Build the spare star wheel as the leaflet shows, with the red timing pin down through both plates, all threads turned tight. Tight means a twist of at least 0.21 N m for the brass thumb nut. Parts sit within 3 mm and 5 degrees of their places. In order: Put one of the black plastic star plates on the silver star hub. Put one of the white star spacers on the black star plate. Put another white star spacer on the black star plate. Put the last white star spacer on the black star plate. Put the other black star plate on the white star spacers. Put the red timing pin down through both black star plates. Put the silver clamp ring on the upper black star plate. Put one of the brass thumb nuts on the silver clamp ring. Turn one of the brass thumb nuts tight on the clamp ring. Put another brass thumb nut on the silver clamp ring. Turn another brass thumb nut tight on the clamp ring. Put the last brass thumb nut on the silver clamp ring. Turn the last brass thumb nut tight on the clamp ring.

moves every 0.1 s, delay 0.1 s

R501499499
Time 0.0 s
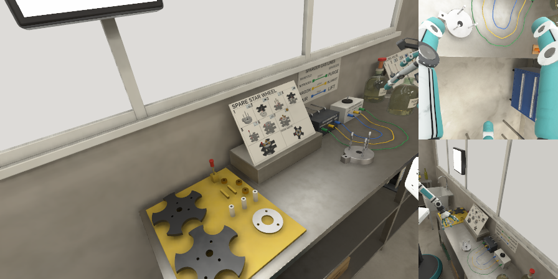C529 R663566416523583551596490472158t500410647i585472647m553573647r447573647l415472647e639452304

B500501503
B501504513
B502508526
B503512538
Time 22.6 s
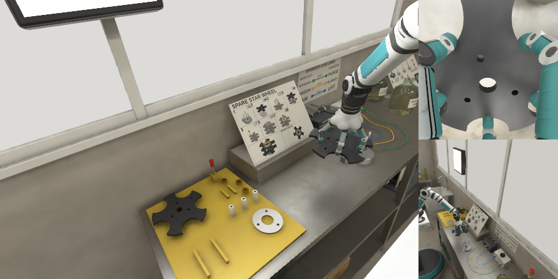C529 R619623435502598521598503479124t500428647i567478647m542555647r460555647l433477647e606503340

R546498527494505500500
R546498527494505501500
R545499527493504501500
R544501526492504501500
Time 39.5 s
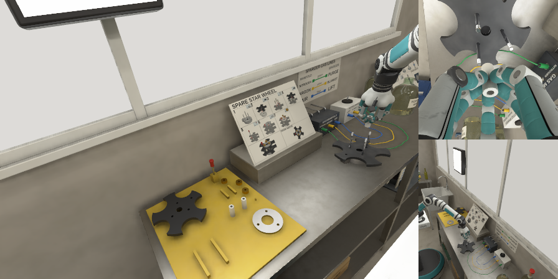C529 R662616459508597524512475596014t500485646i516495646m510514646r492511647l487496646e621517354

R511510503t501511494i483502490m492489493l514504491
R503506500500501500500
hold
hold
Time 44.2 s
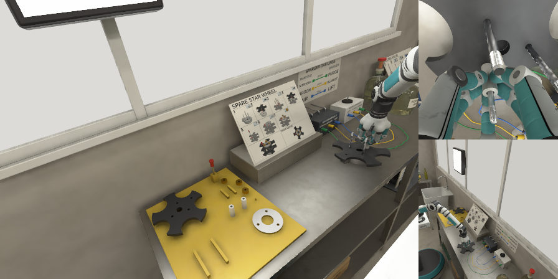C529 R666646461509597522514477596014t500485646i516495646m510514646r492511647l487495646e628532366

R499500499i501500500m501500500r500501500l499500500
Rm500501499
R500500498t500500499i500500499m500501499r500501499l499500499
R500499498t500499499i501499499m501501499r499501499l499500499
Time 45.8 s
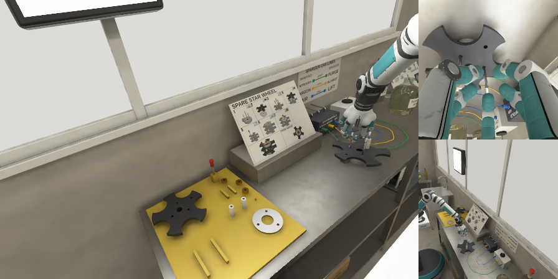C529 R635626447507595531500469595032t500476647i523492646m514519646r486519647l478493647e612509348

R450500477501492500500
R450500478500491501500
R450500478500491501500
R450501478500491501500
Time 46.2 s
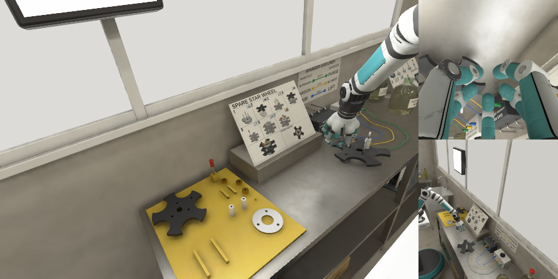C529 R610626437503595532486468594032t500476647i523492646m514519646r486519647l478493647e603502338

R450502477500491500500
R450502477500490500500
R450502478500489501500
R451504478499489501500
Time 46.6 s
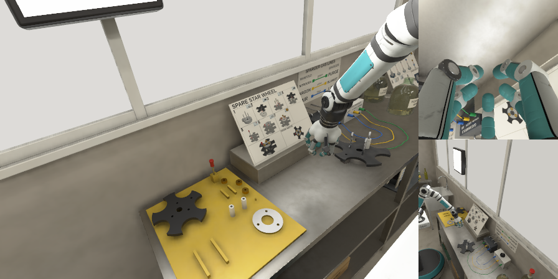C529 R588627427498594533472468591032t500476647i523492646m514519646r486519647l478493647e596499332

R451505478499490501500
R451505478499489501500
R451505478499489501500
R451506478499488501500
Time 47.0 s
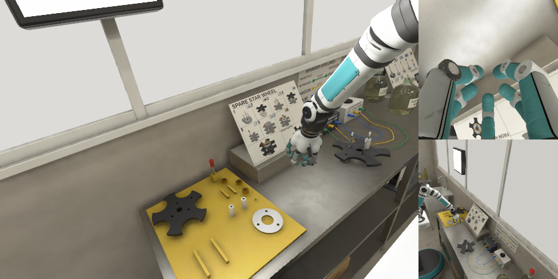C529 R569630419493595531460469586032t500476647i523492646m514519646r486519647l478493647e592498330

R451507478499488501500
R451507479500489501500
R451507479500489501500
R451508478499488501500
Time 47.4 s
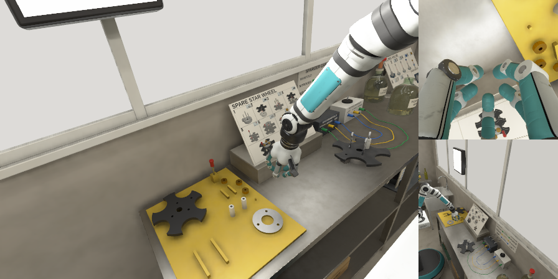C529 R547633409488595529446469578032t500476647i523492646m514519646r486519647l478493647e585499329

R452509479500488501500
R452509479500489502500
R455508480500490501500
R461507482500491501500
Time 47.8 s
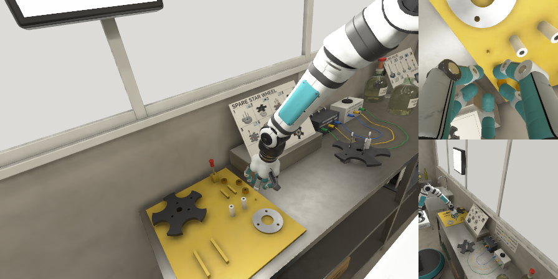C529 R526637400483595526434469568032t500476647i523492646m514519646r486519647l478493647e577501329

R471506487500493501500
R482504491500495501500
R491502495500497501500
R497500498
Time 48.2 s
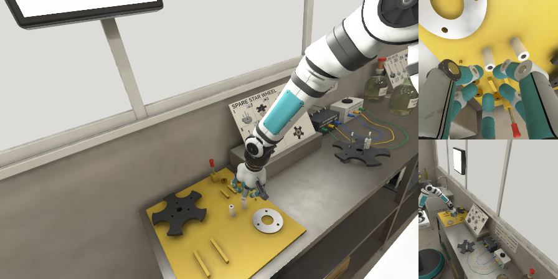C529 R514640395480595525428469561032t500476647i523492646m514519646r486519647l478493647e571503330

hold
hold
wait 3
R503499501
hold
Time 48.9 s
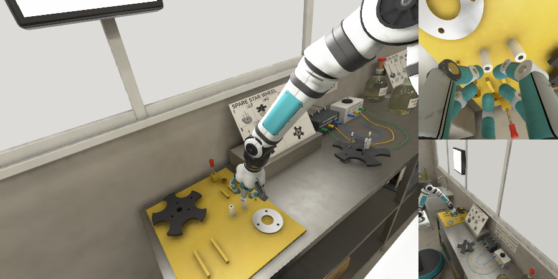C529 R513640395479595524428468561032t500476647i523492646m514519646r486519647l478493647e571503330

hold
hold
R499505502
R498512504
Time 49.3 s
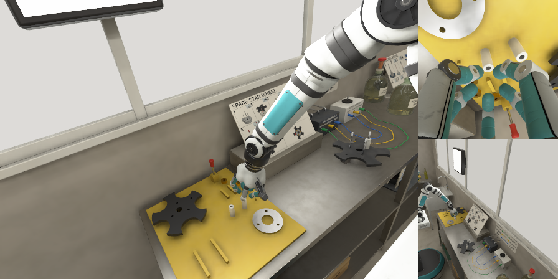C529 R514640395479595524428468561032t500476647i523492646m514519646r486519647l478493647e571503330

R497519505500500501500
R497522505
R498520504
R500516501
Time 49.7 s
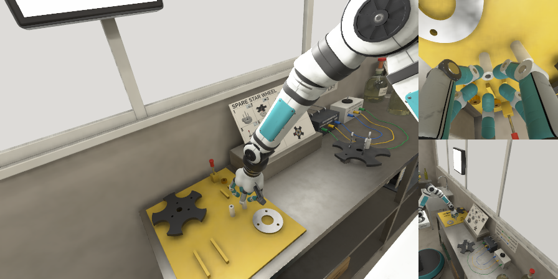C529 R512648397479595524428468561032t500476647i523492646m514519646r486519647l478493647e566508335

R502513499
R502509499
R501505500
R501501500
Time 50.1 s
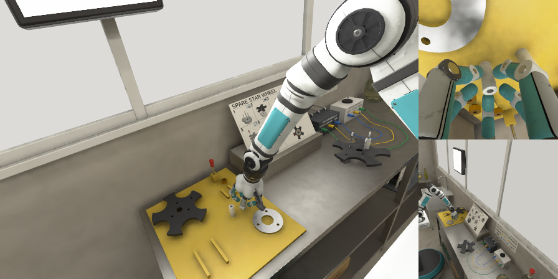C529 R512654398479595524428468561032t500476647i523492646m514519646r486519647l478493647e563511338

hold
hold
Rt500504500i497501500m498498500r502497500l504501500
Rt500506500i496502500m497496500r503496500l505502500
Ri496502500r503496500l505502500
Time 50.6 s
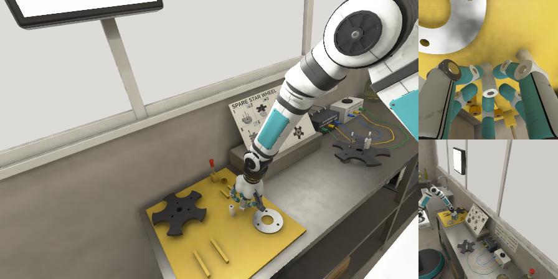C529 R512654398479595524428468561031t500477647i523492646m514519646r486519647l478493647e563511339

Rt500506500i495502500m497496500r504495500l505502500
Rt500506500i495501500m497496500r503495500l505502500
Rt500506500i495501500m497496500r504495500l506502500
Rt500501500i495502500m500499500r501499500l506502500
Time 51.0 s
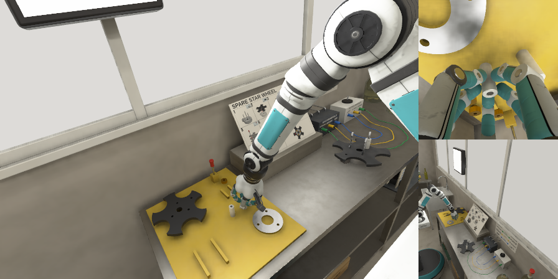C529 R512654398479595524428468561019t500484647i518494647m510515647r490514647l484495647e563511339

Rt500502499i499500500m499498499r502497499l502500499
Rt500507496i494502496m495493496r505492495l508502495
Rt500511494i488504492m491488492r509487491l513504491
Rt500513493i484505490m489485490r511485489l516505490
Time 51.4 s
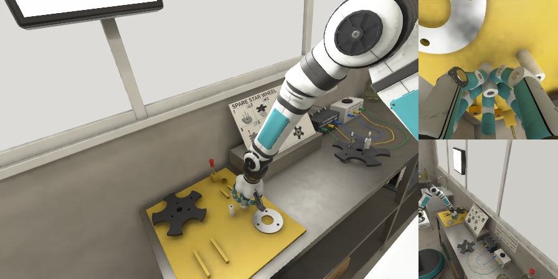C529 R512654398479595524428468561017t500485647i516495647m511515647r490514648l485495648e563511339

hold
R501495500
R501489500m490487491
R501481500
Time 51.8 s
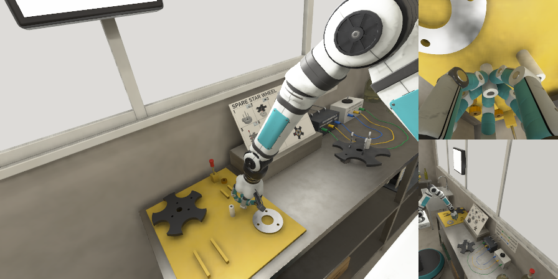C529 R512654398479595524428468561015t500486647i515495646m510513647r491512647l486496647e563511338

R501475500
R501475500
R501480499
R501488499
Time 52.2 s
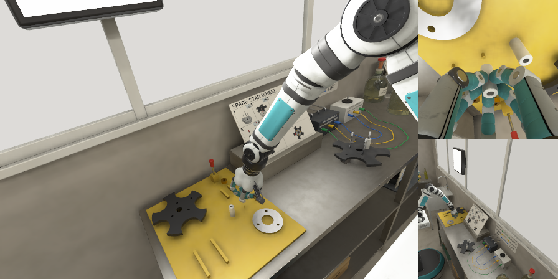C529 R512645398478594525428468561014t500486647i515495646m510513647r491512647l486496647e567506334

R501495500
hold
hold
Rm489488491r510487491
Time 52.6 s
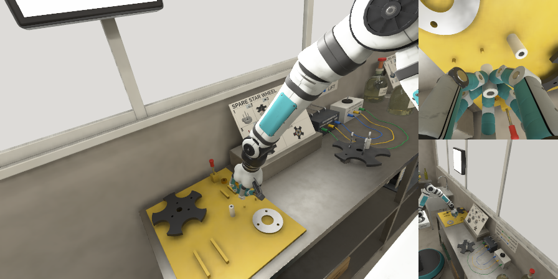C529 R512642398479595524428468561014t500486647i515495646m510513647r491512647l486496647e569505332

R507497502500502500500
R516494507500504500500
R528490513500507501500
R540486518500509501500
